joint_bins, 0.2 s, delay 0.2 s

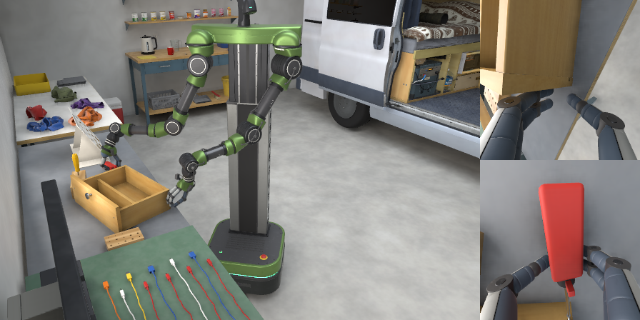R joints 85 20 69 37 -67 119, 192 -762 37, 5 1 -100, -85 53 -3, 34, tips 0 -21 141, 12 31 148, -12 31 148. L joints -48 30 53 12 -84 7, 482 -279 38, 36 -51 -78, -69 42 -59, 20, tips 0 19 146, 12 -18 146, -12 -18 147. Torso joints 660. Base. Camera 2001 369 1045, -88 -18 -43, -20 98 -1

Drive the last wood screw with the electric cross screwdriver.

128 127 129 128 128 129 39 128 128 128 128 128 128 128 128 128 128 128 128 128 128 128 41 128 128 128 128 128 128 128 128 128 128 128 128 128
